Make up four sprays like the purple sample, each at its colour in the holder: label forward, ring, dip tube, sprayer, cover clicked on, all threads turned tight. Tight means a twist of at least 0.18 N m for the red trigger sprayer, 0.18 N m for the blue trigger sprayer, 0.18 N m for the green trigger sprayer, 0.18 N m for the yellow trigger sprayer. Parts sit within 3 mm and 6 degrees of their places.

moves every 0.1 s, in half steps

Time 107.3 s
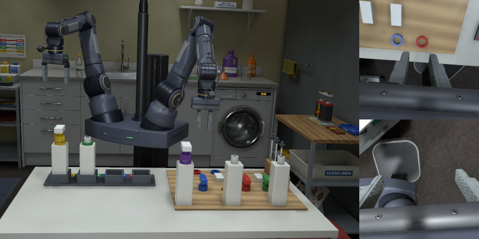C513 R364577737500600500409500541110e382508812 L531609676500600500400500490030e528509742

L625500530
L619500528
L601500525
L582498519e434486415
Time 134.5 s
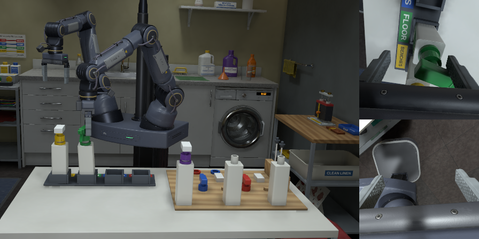C513 R364577737500600500409500541110e382508813 L416613653501600500520500402086e465519704

L447498522
L458498536
L474498548
L491500555
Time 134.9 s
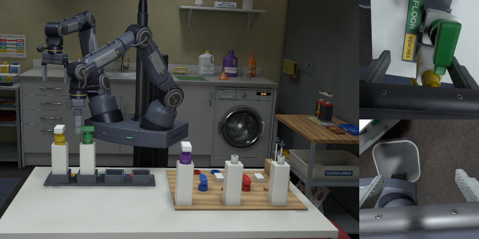C513 R364577737500600500409500541110e382508813 L407613658500600500520500402086e460520707

L511498555e520478520
L529498549
L545498538
L553498521
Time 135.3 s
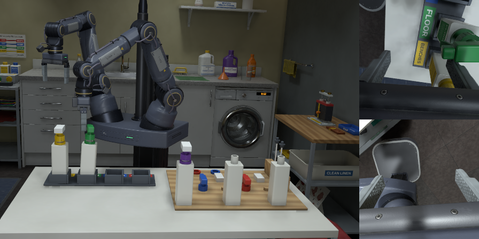C513 R364577737500600500409500541110e382508813 L411613670500600500519500402086e466514711

L557498501
L555498483
L546498466
L532500453
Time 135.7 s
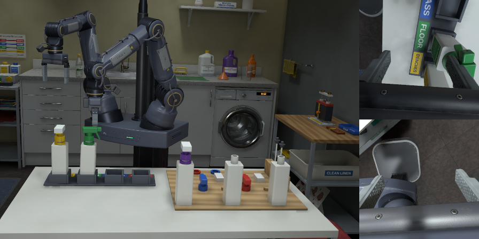C513 R364577737500600500409500541110e382508812 L422612667500600500519500402086e473512711

L513500447
L493498445
L475498452
L460498465
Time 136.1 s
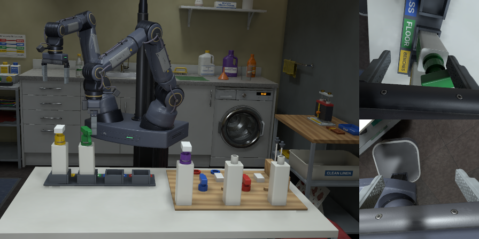C513 R364577737500600500409500541110e382508812 L422613657500600500520500402086e469516705

L450498484
L445498501
L447498522
L467498524500502502474
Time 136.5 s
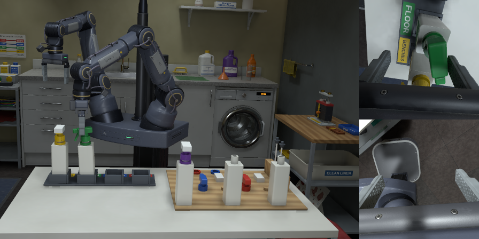C513 R364577737500600500409500541110e382508813 L410613655500600500520500402086e462520704

L511498498
L544500474500500500460
L551500470
L537498479
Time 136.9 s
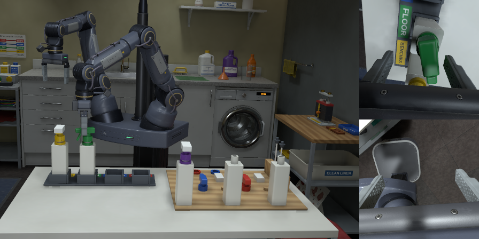C513 R364577737500600500409500541110e382508813 L415613652500600500519500402071e464520703

L518498491
hold
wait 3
L502498500500500500460
L502498500500500500460
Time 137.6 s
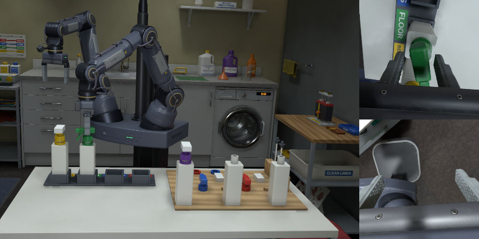C513 R364577737500600500409500541110e382508813 L417613650500600500519500402046e466520702

L502498500500500500460
hold
L502500502500500500461
hold
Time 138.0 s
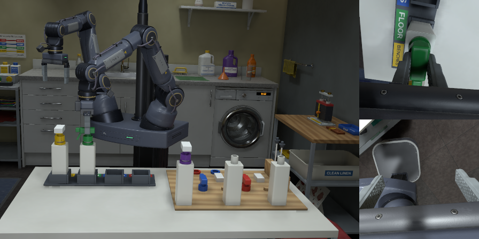C513 R364577737500600500409500541110e382508813 L417612650500600500519500402023e465520702

hold
hold
L504500503500516500500
L504500503500554500500
L502500500500588500500
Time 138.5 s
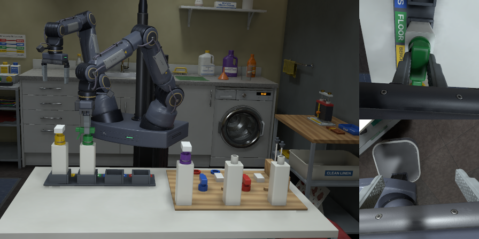C513 R364577737500600500409500541110e382508813 L417612651500600500509500400023e467520702

L502500500500600500500
L502500500500602500500e528508475
L502498500500604500500
L502498500500604500500
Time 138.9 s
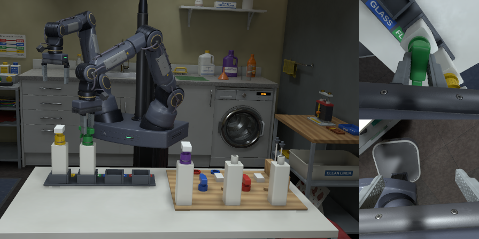C513 R364577737500600500409500541110e382508813 L418613651501600500432500427023e472521697

L502498500500602500500
L502498502500590502500
L502498502500562502500
L500498502500536500500
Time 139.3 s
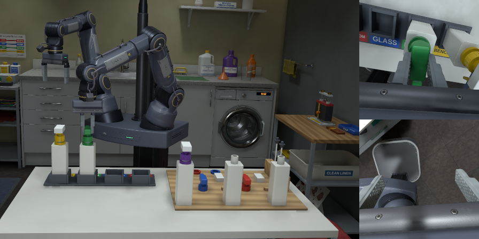C513 R364577737500600500409500541110e382508813 L418613651500600500402500479023e475522694

L500498500500520500500
L502498500500512502500
hold
hold
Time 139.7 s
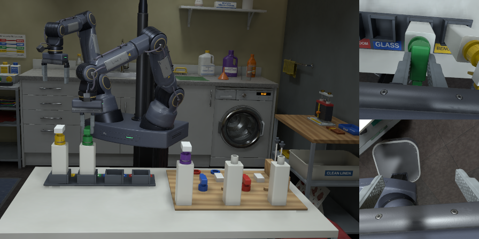C513 R364577737500600500409500541110e382508813 L418613650500600500400500492023e476523693

L500498502500502500519
hold
hold
hold
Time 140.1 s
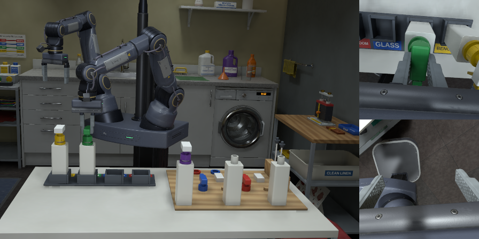C513 R364577737500600500409500541110e382508813 L418613650501600500400501492023e475523693

hold
hold
hold
hold
L502476500
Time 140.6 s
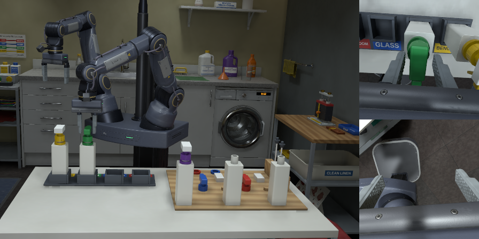C513 R364577737500600500409500541110e382508813 L417613651500600500400500493042e476523693

L504454501500500500506
L511450504
L525460505
L553476509
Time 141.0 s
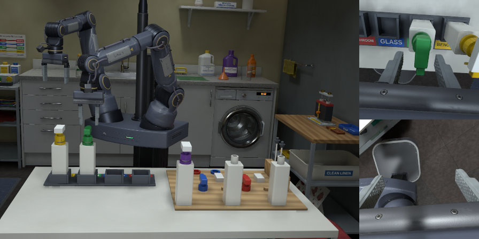C513 R364577737500600500409500541110e382508813 L419604651500600500400500493048e479520696

L583490511
L609502514
L623510517
L629522518500498500500
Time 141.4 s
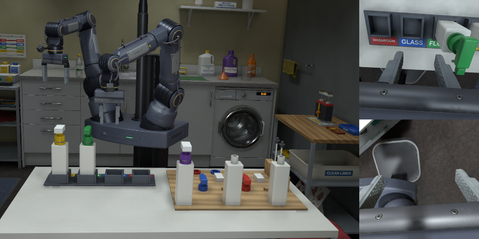C513 R364577737500600500409500541110e382508813 L442603654500600500400500493048e494513703

L629534518
L625544519
L623550519
L619554518
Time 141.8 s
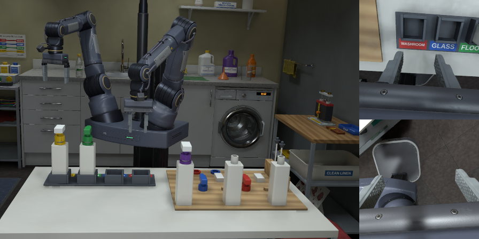C513 R364577737500600500409500541110e382508812 L469613657500600500400500492048e508511710

L621560517500498500500
L617556516
L619554518
L621552519500498498500
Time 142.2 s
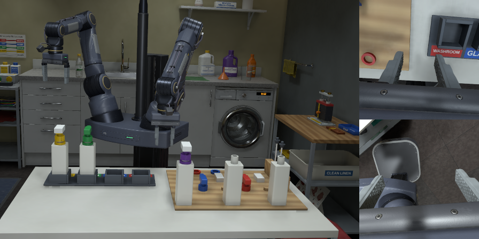C513 R364577737500600500409500541110e382508812 L495626661499600500400499491048e515511713

L621550519
L623550517
L621550517
L619550516
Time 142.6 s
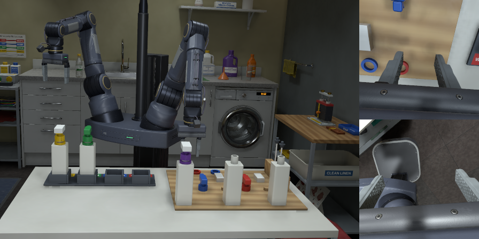C513 R364577737500600500409500541110e382508812 L521637664500600500400500490048e521514710

L617550518
L603544515
L587538514
L561526510
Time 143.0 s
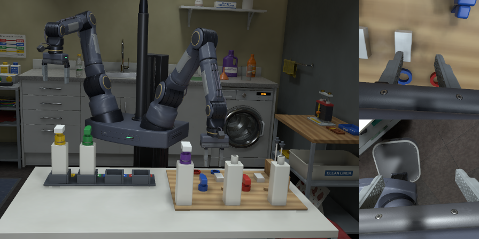C513 R364577737500600500409500541110e382508812 L542646667500600500400500490048e529521705

L542516506
L520506504
L505502503
hold
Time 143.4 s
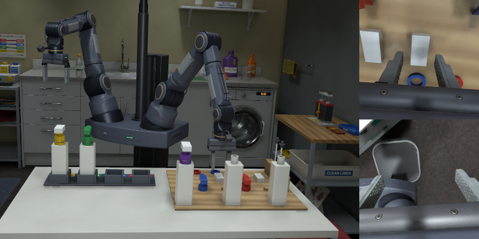C513 R364577737500600500409500541110e382508812 L550650668500600500400500490048e532523704

hold
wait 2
L498498502
L496498501
hold
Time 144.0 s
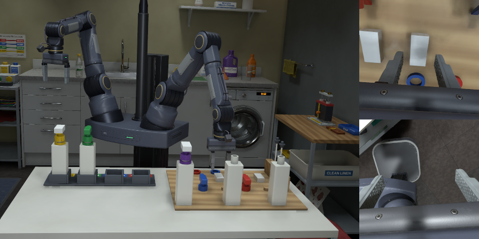C513 R364577737500600500409500541110e382508812 L550650668500600500400500490048e532523704

hold
hold
L501518504
L501538506500500502500
L501544504
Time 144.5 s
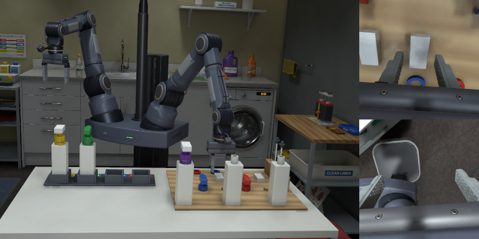C513 R364577737500600500409500541110e382508812 L550653669500600500400500490048e533526702

L500536502500500500460
L498526502500500500460
L500514502498500500460
L500506502
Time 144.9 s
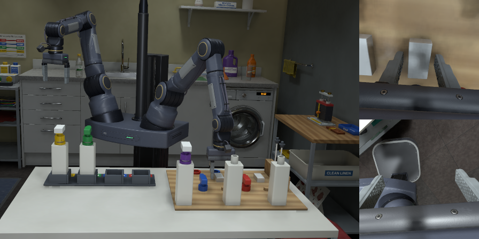C513 R364577737500600500409500541110e382508812 L550660669499600500400499490047e535530698

L500500502500500500460
hold
hold
hold
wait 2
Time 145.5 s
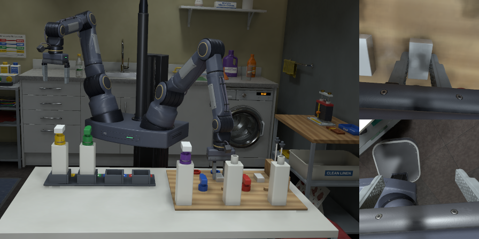C513 R364577737500600500409500541110e382508812 L550660669500600500400500490030e535530698

L492484500
L480468498
L454458495e474468519
L426456493
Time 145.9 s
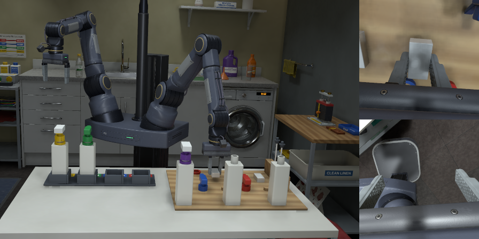C513 R364577737500600500409500541110e382508812 L545655668500600500400500490030e532526700

L402452488500500502500
L386448487499500506500
L378446485500500508500
L377444485500500510500
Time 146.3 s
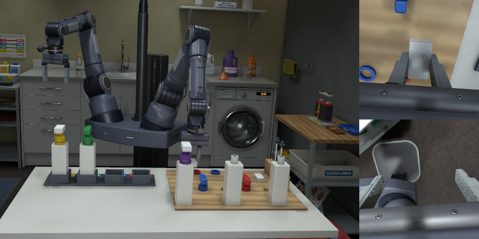C513 R364577737500600500409500541110e382508812 L521644665497600500401497490030e522518705

L378444485500500510500
L377444485498502512500
L377444485498502512500
L378444485499500514500
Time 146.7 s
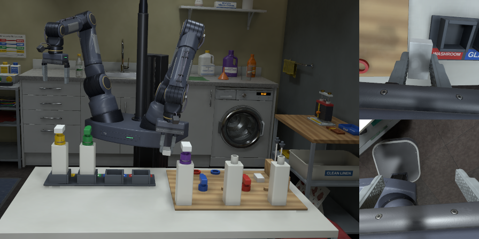C513 R364577737500600500409500541110e382508812 L491630661488599498401488491030e515513710

L379444483499500514500
L375444483500502512500
L377446485500502512500
L378444485498500512500
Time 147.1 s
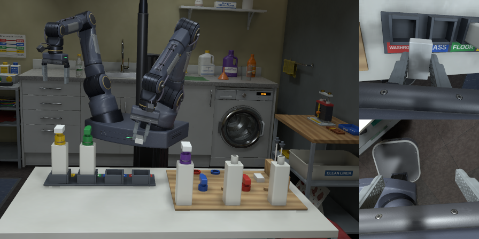C513 R364577737500600500409500541110e382508812 L467620657480598499402480492030e510512709

L381444484498500510500
L377444483498502508500
L381446484
L382446486499500504500
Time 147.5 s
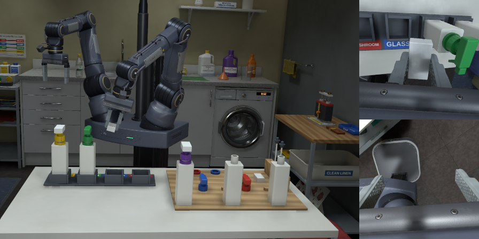C513 R364577737500600500409500541110e382508812 L437606653475597498403475492030e501513705

L400462488
L414476491
L440492494
L462500496
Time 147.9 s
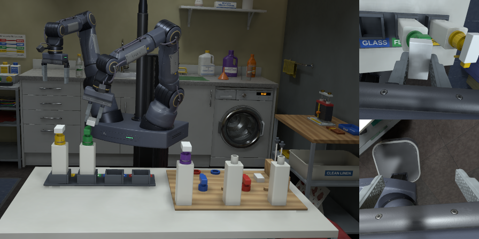C513 R364577737500600500409500541110e382508813 L420603651474597498404474492030e490515701

L482502498
hold
hold
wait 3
L504500501
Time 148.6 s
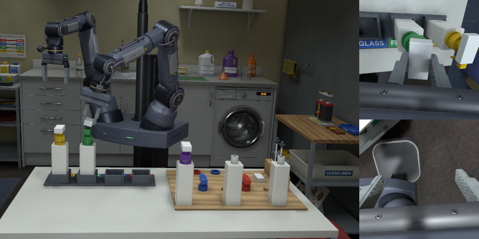C513 R364577737500600500409500541110e382508813 L419603650474597498404474492030e488516700

hold
L504498501
hold
hold
hold
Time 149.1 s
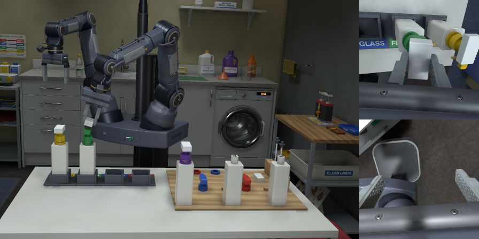C513 R364577737500600500409500541110e382508813 L419603650474597498404474492030e488516700

L502504502
L500508502
L500510502
L502510502
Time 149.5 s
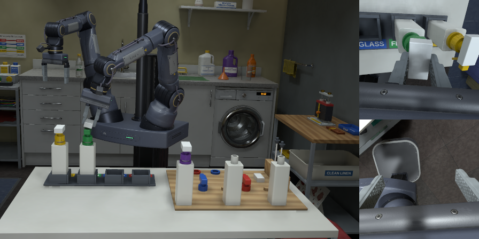C513 R364577737500600500409500541110e382508813 L419605650474597498404474492030e488516699

L502510502
L500508502
L494504501500500498500
L492500500501500494500
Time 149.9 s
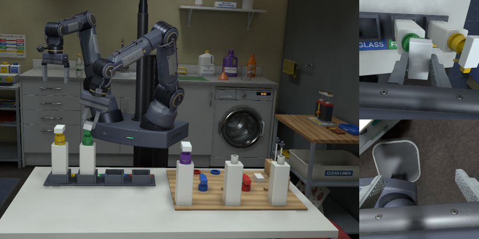C513 R364577737500600500409500541110e382508813 L418606650475597498404475492030e487517698

L496500501502500482500
L500502500502500472500
L500504502502500468500
L500504502502500472500
